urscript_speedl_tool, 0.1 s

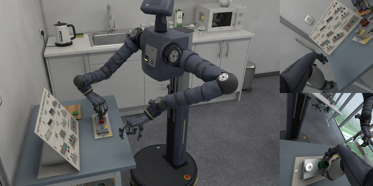R -255 818 1285, 0 100 0, 93 0 -37, 33, tips 14 23 124, 24 70 125, 6 71 126, -10 40 61, -22 39 56. L -61 775 983, -25 94 -25, 95 29 13, 66, tips 15 -6 125, 24 -87 125, 7 -87 125, -10 -40 66, -21 -39 59. Base. Camera 897, -1 48 88, 100 2 0

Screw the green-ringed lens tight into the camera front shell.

speedl(in_tool([0.000, 0.000, 0.000, 0.01, -0.03, -2.06]), a=5) # right
rq_move(168) # right
set_thumb([0.000, 0.000, 0.000]) # right
set_index([0.000, 0.000, 0.000]) # right
set_middle([0.000, 0.000, 0.000]) # right
set_ring([-0.002, 0.000, 0.014]) # right
set_little([0.000, 0.000, 0.000]) # right
speedl(in_tool([0.000, 0.000, 0.000, 0.00, 0.00, 0.00]), a=5) # left
rq_move(80) # left
set_thumb([0.000, 0.000, 0.000]) # left
set_index([0.000, 0.000, 0.000]) # left
set_middle([0.000, 0.000, 0.000]) # left
set_ring([0.000, 0.000, 0.000]) # left
set_little([0.000, 0.000, 0.000]) # left
set_base([0.000, 0.000, 0.00])
